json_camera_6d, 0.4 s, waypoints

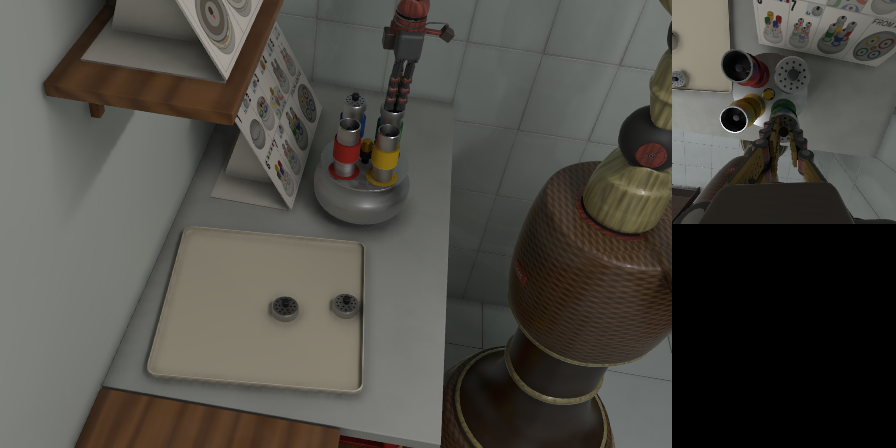R 127 -271 1591, -11 71 70, -6 -70 71, 13. Camera 1168, 9 -72 -69
{"arm": {"position": [0.127, -0.271, 1.591], "rotation": [-0.992, -0.032, -0.119, -0.062, -0.703, 0.708], "gripper": 0.013}}

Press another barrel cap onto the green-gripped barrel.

{"arm": {"position": [0.128, -0.255, 1.605], "rotation": [-0.993, -0.028, -0.115, -0.062, -0.702, 0.710], "gripper": 0.000}}
